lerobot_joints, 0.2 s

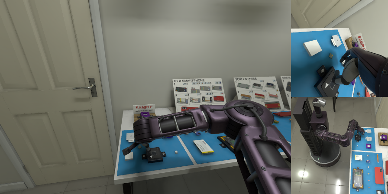R joints 114 31 -109 117 64 -81 71, 504 -74 33, 7 -32 -94, 98 21 1, 16, tips 14 20 91, 14 59 92, 6 37 62, -8 34 56, -18 33 50. Torso joints 448. Base. Camera 143 -15 408, 93 -14 -35, -15 -99 0
{"j1.pos": 113.9, "j2.pos": 30.5, "j3.pos": -109.0, "j4.pos": 116.7, "j5.pos": 63.9, "j6.pos": -80.6, "j7.pos": 71.0, "grip.pos": 20, "thumb_x.pos": 14.1, "thumb_y.pos": 19.5, "thumb_z.pos": 90.5, "index_x.pos": 14.0, "index_y.pos": 59.4, "index_z.pos": 91.7, "middle_x.pos": 5.6, "middle_y.pos": 36.6, "middle_z.pos": 62.3, "ring_x.pos": -8.3, "ring_y.pos": 33.7, "ring_z.pos": 55.7, "little_x.pos": -18.1, "little_y.pos": 32.9, "little_z.pos": 50.4, "t1.pos": 447.9, "forward.pos": 0.0, "left.pos": 0.0, "turn_left.pos": 0.0}

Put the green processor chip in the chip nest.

{"j1.pos": 118.0, "j2.pos": 26.1, "j3.pos": -113.9, "j4.pos": 113.5, "j5.pos": 68.4, "j6.pos": -80.4, "j7.pos": 81.1, "grip.pos": 20, "thumb_x.pos": 14.2, "thumb_y.pos": 19.4, "thumb_z.pos": 90.5, "index_x.pos": 13.9, "index_y.pos": 59.5, "index_z.pos": 91.4, "middle_x.pos": 5.7, "middle_y.pos": 36.7, "middle_z.pos": 61.9, "ring_x.pos": -8.3, "ring_y.pos": 34.4, "ring_z.pos": 55.2, "little_x.pos": -17.9, "little_y.pos": 33.0, "little_z.pos": 49.8, "t1.pos": 446.9, "forward.pos": 0.2, "left.pos": -0.2, "turn_left.pos": 0.0}
